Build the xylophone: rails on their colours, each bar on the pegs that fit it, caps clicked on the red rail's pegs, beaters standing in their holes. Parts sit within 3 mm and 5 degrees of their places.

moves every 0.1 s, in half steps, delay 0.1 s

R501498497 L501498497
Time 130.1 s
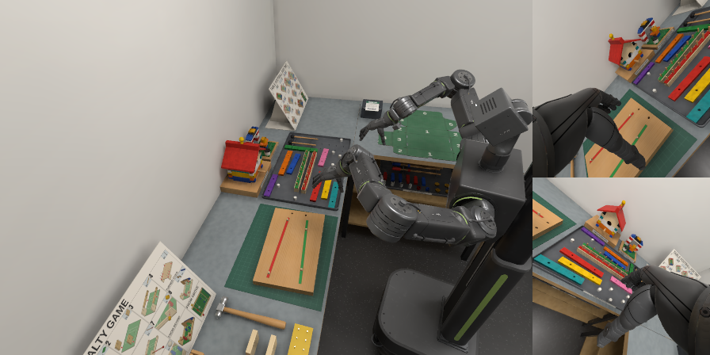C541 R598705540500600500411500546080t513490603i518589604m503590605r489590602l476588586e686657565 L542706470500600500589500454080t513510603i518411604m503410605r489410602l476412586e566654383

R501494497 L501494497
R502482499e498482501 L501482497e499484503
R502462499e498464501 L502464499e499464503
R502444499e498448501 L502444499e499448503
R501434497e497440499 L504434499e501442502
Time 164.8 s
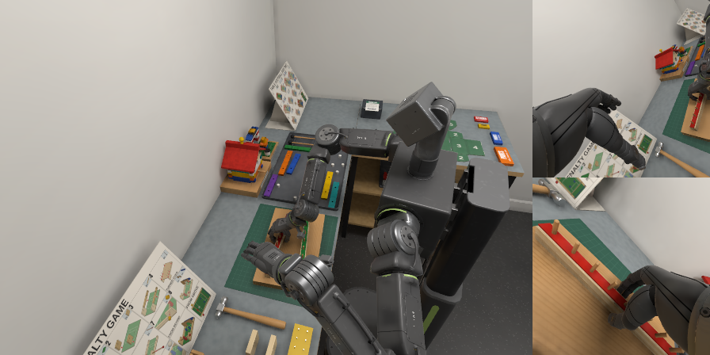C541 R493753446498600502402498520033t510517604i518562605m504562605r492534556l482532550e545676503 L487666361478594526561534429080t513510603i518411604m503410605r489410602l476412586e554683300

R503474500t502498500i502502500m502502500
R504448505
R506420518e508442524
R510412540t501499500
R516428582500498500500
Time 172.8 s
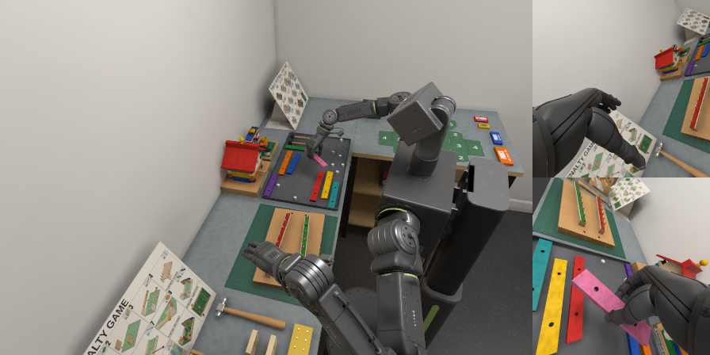C541 R536732545500600501421501438022t515515607i518551605m505550603r492534556l482532550e622667545 L487666361478594526561534429080t513510603i518411604m503410605r489410602l476412586e554683300

R471492333498468501500e461492501
R466498333497468500500e440492502
R457504335497462500500e413490500
R449508336497456500500
R443512338498452501500
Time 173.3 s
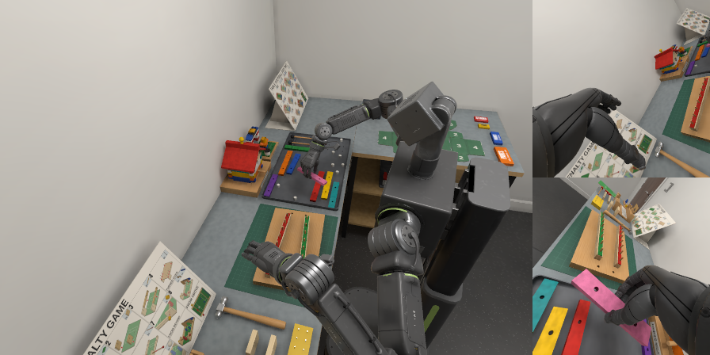C541 R528732511500600501440501420022t515515607i518551605m505550603r492534556l482532550e608665545 L487666361478594526561534429080t513510603i518411604m503410605r489410602l476412586e553683300

R439514341498448501500
R439516344498446501500e354510461
R440516352497448500500e354516447
R452518374497456500500e379518448
R463522400498466501500e403524450
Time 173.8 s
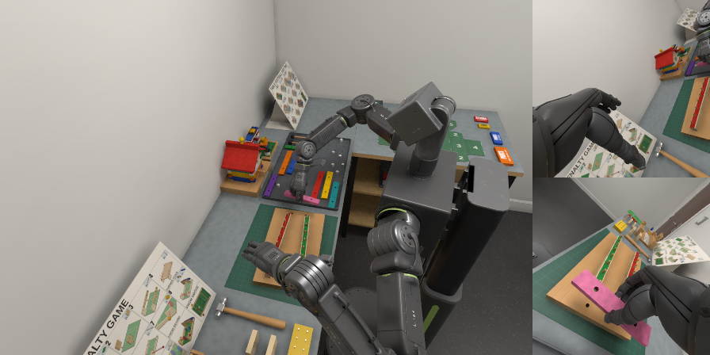C541 R515735481500600501472501404022t515515607i518551605m505550603r492534556l482532550e580667538 L486666361478594526561534429080t513510603i518411604m503410605r489410602l476412586e554683300

R477528435498478501500e439522465
R488530464498488501500
R496524485
R501512494498498501500
hold
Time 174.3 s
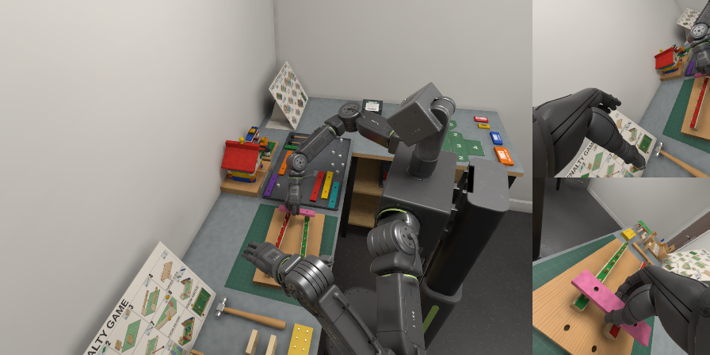C541 R511740472500600500482500402022t515515607i518551605m505550603r492534556l482532550e571671533 L487666361478594526561534429080t513510603i518411604m503410605r489410602l476412586e553683300

hold
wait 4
R504500502
R505500504
hold
hold
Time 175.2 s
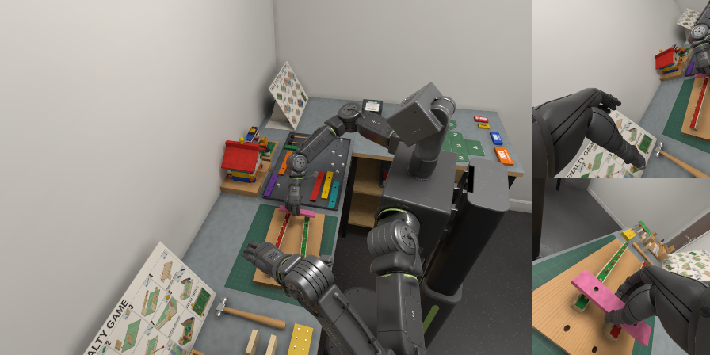C541 R512741472500600500482500402022t515515607i518551605m505550603r492534556l482532550e571671533 L487666361478594526561534429080t513510603i518411604m503410605r489410602l476412586e553683300

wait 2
R502502499500498500500
R502506499500498497500
R502508499501496494500
R500508500501496494500
R501510502
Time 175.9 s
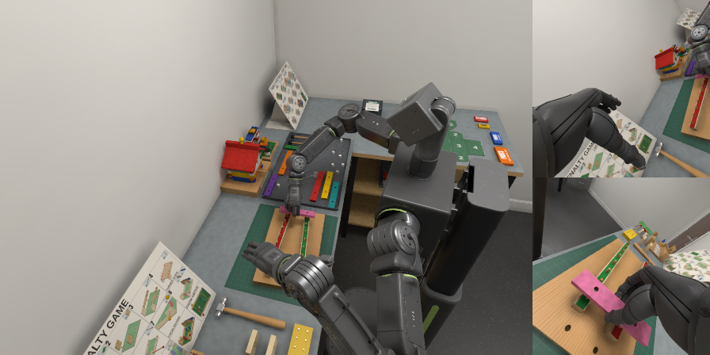C541 R512742472502600500483501401022t515515607i518551605m505550603r492534556l482532550e570672532 L487666361478594526561534429080t513510603i518411604m503410605r489410602l476412586e553683300

R501510502
R503512500
R503512500
R503512500
R503512500
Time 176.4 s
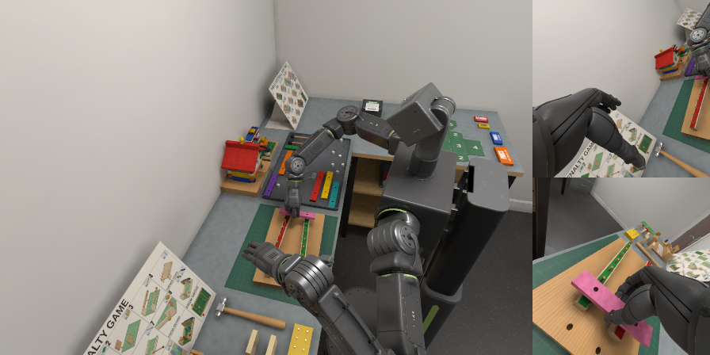C541 R512744472503600501484501401022t515515607i518550605m505550603r492534556l482532550e570673532 L487666361478594526561534429080t513510603i518411604m503410605r489410602l476412586e553683300

R503512500
R503510500500500500500
R503510500
R503510500
R503512500
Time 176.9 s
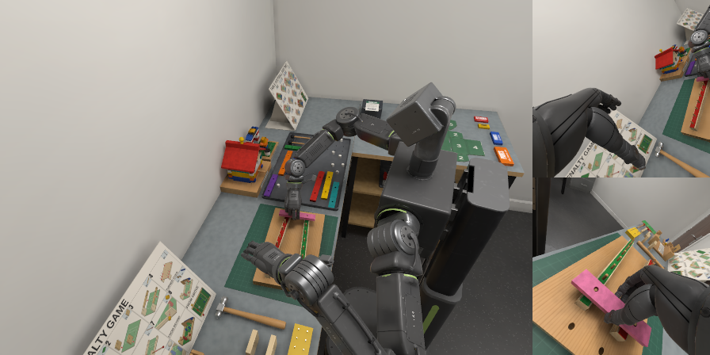C541 R512747472503600501484501401022t515515607i517550605m505549603r492534556l482532550e569675531 L487666361478594526561534429080t513510603i518411604m503410605r489410602l476412586e553683300

R503512500
hold
hold
hold
Rt497486497i500509499m501510499
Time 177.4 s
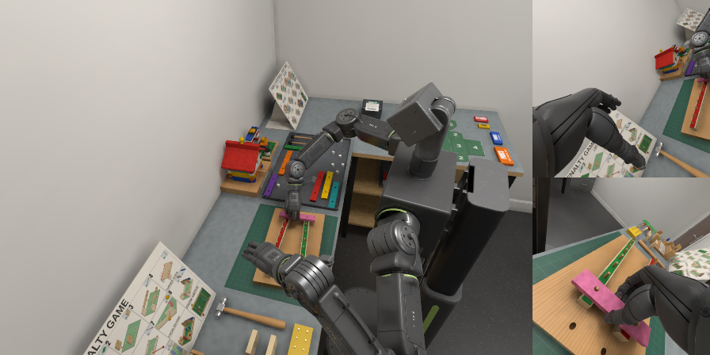C541 R512748472503600501484501401022t515515607i517550605m505549603r492534556l482532550e569676531 L487666361478594526561534429080t513510603i518411604m503410605r489410602l476412586e553683300

Rt498488497i499508499m501509498
Rt499489497i498508499m502509498
R501500502t499496498i499512500m500512500
Rt499501499i501508501m499508502
Rt499506501m498505504
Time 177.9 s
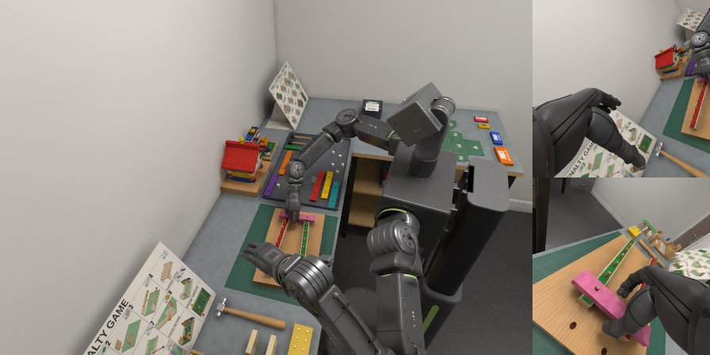C541 R512749472503600501484501401045t513504604i516562604m506562601r492534556l482532550e569676531 L487666361478594526561534429080t513510603i518411604m503410605r489410602l476412586e553683300

Rt499508501i501501501
Rt500508501i500499501
Rt500506500m499499501
hold
hold
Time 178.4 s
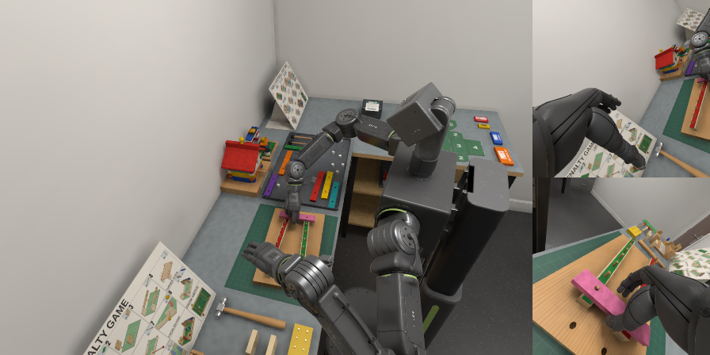C541 R511749472503600501484501401039t512513604i517564605m504565605r492534556l482532550e569676531 L487666361478594526561534429080t513510603i518411604m503410605r489410602l476412586e553683300

hold
R503474500t501502500i503499500m502499500e498482501
R505450504500502500500t501507499i502498500m502497499r500500499e506464508
R513434520500516500500t502516497i501493499m501492498r500500498l500500498
R521438542500532500500t502525493i499488497m500487496r500500497
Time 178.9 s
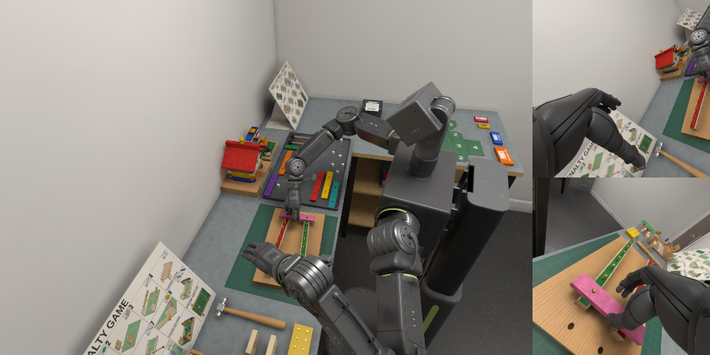C541 R512744472503600501483501401033t513517604i519563605m505563605r492534556l482532550e570674531 L486666361478594526561534429080t513510603i518411604m503410605r489410602l476412586e554683300

R531454569500552500500t500496501i501501500m500502501r500500501l500501500
R539470586501566502500i501505501r500500501l500500501
R543484595501574502500e609460546
R546488595501578502500e603462535
R546492595498578501500e610476531
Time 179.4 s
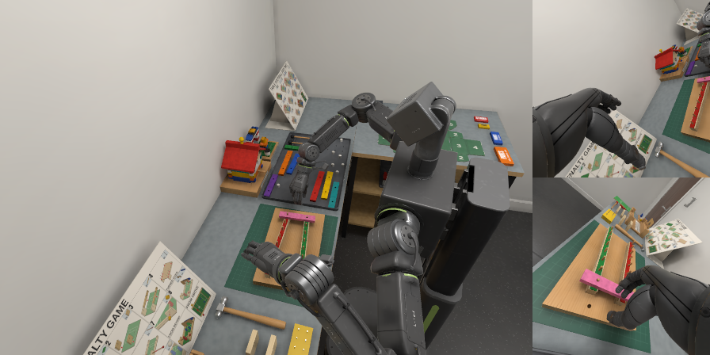C541 R518736488502600501445502417033t513517604i520562605m505563605r492534555l482533550e586664540 L487666361478594526561534429080t513510603i518411604m503410605r489410602l476412586e554683300

R545494598498578501500e609494523
R545498598500578500500e607506517
R545500598501580502500
R545502598501580502500
R545504598501580502500
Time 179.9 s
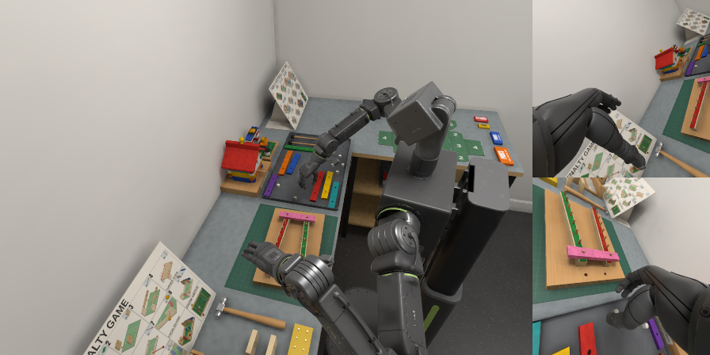C541 R529736510501600499406501465034t513515605i520563605m505563606r492534555l482533550e613663545 L487666361478594526561534429080t513510603i518411604m503410605r489410602l476412586e554683300

R544506599503580500500
R543510598503578500500
R539522590503572500500
R536538578501562502500
R526556555501546502500
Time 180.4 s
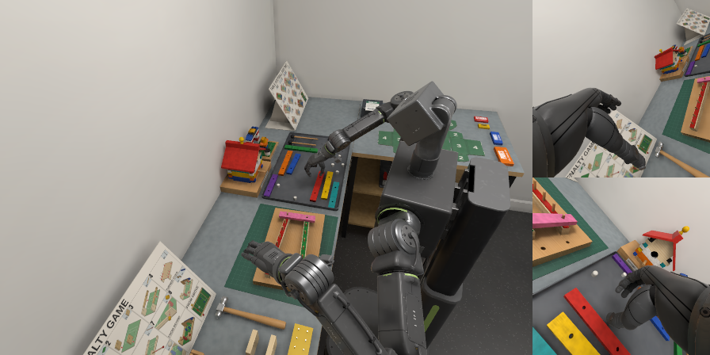C541 R536738528500600499401500514035t513515605i520563605m505563606r492533555l482533550e626667544 L487666361478594526561534429080t513510603i518411604m503410605r489410602l476412586e554683300

R516570535502530499500
R509572518502516499500
R505566506
R504544502
hold
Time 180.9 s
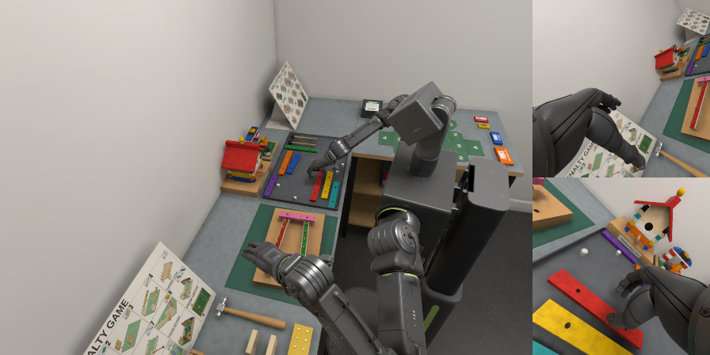C541 R539753534500600500405500531035t513515605i520563605m505563606r492534555l482533550e624671544 L487666361478594526561534429080t513510603i518411604m503410605r489410602l476412586e554683300

R503506498
hold
hold
hold
hold
hold
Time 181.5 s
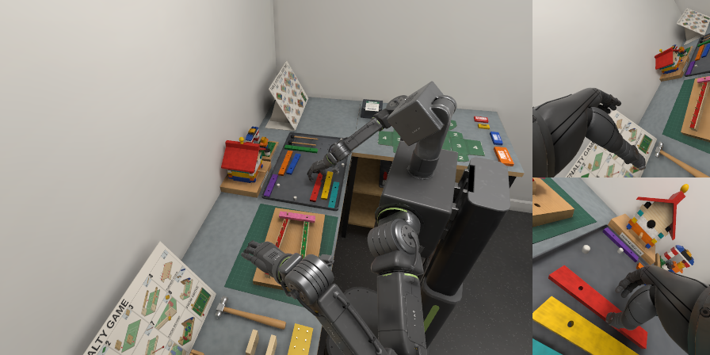C541 R539754534500600500405500531035t513515605i520563605m505563606r492533555l482533550e624672544 L487666361478594526561534429080t513510603i518411604m503410605r489410602l476412586e554683300

R500498500e494492502
hold
hold
hold
hold
hold
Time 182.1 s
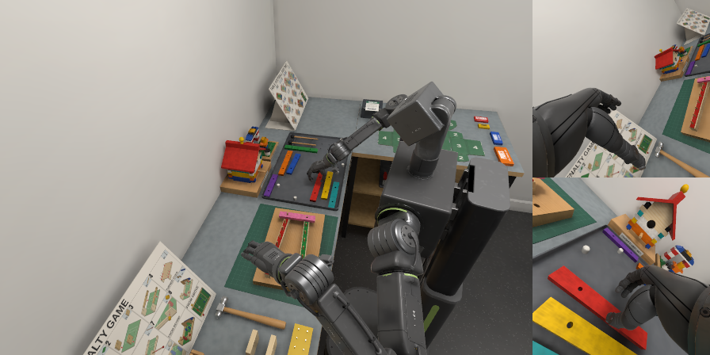C541 R539754534500600500405500531035t513515605i520563605m505563606r492534555l482533550e623671545 L487666361478594526561534429080t513510603i518411604m503410605r489410602l476412586e554683300

R505514496
R505528494
R505536494
R503532498
hold
R498508501
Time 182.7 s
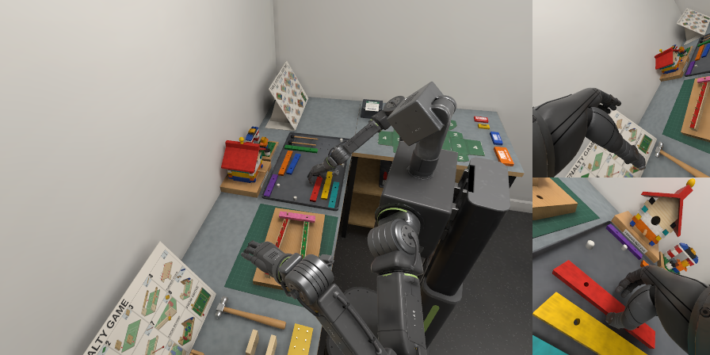C541 R539759534500600500405500531035t513515605i520563605m505563606r492534555l482533550e621673545 L487666361478594526561534429080t513510603i518411604m503410605r489410602l476412586e554683300

R496502501
R494500502
R498502501
R503504500
R504506499
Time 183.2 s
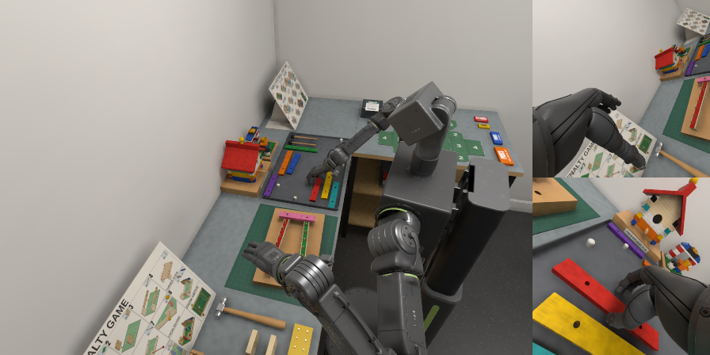C541 R538760534500600500405500531035t513515605i520563605m505563606r492533555l482533550e620673545 L487666361478594526561534429080t513510603i518411604m503410605r489410602l476412586e554683300

R504506499
hold
R502502499
hold
hold
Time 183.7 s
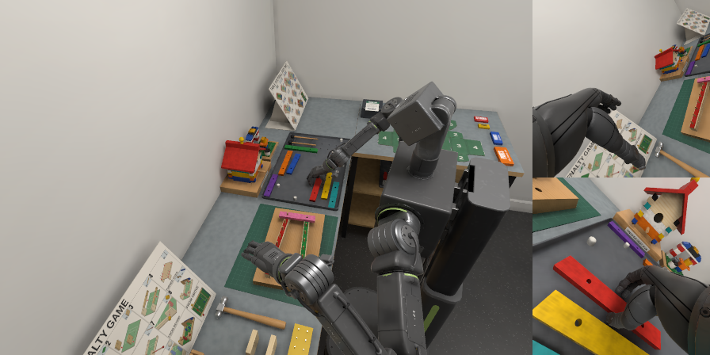C541 R539761534500600500405500531035t513515605i520563605m505563606r492534555l482533550e620674545 L487666361478594526561534429080t513510603i518411604m503410605r489410602l476412586e554683300

Rt500507500i498494500m498495500
Rt501510500i498491500m498490500
hold
Rt501506500i499493500
Rt501511499i499490499m500492498
Rt501516497i499488498m501490497
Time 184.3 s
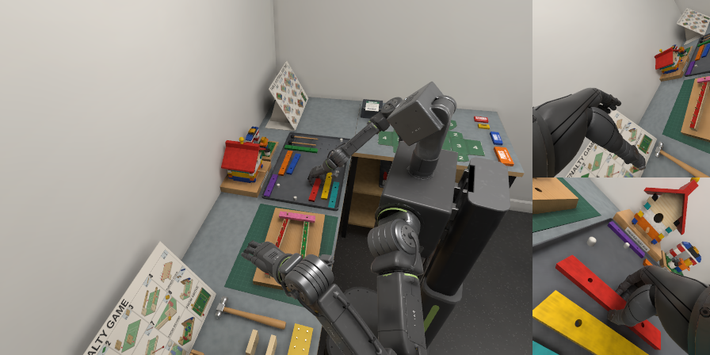C541 R539761534500600500405500531024t513519605i518557606m503557606r492534555l482533550e620674545 L487666361478594526561534429080t513510603i518411604m503410605r489410602l476412586e554683300

Rt502521495i499486497m501488496
Rt502525492i499486495m501488494
Rt502527491i499488496m501487493
Rt502529490i499491496
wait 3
R502474499
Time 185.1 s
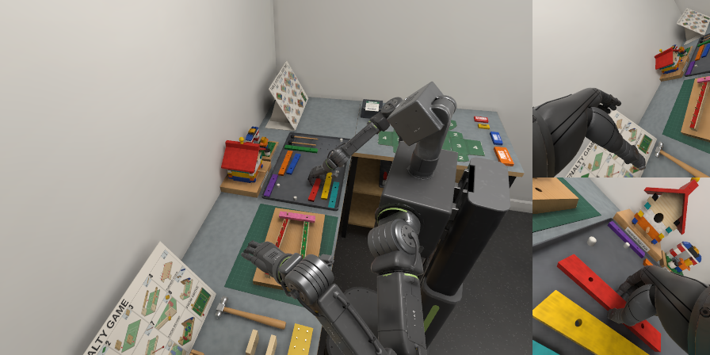C541 R539761534500600500405500531022t514521605i517556606m504555606r492534555l482533550e620674545 L487666361478594526561534429080t513510603i518411604m503410605r489410602l476412586e554683300

R502448499
R501418494501498502500
R498400484501494502500
R491396462498484501500
R481404434500474500500
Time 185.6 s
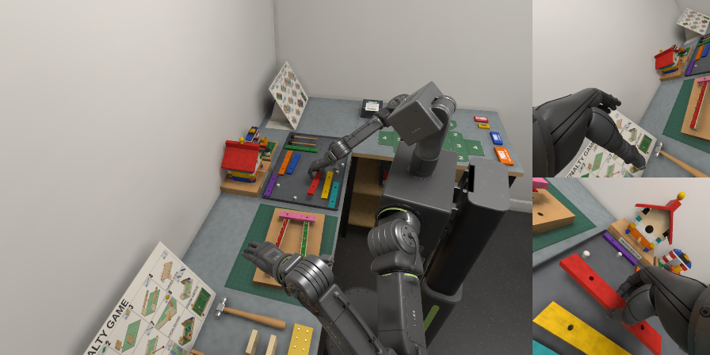C541 R538746531500600500404500528022t515521605i517556606m504555605r492533555l482533550e626669544 L487666361478594526561534429080t513510603i518411604m503410605r489410602l476412586e554683300

R467428398500460500500e464474505 Le502500499
R457452368500448500500e426476508
R451472347500440500500e398476506
R450484338500438500500
R449490336500436500500
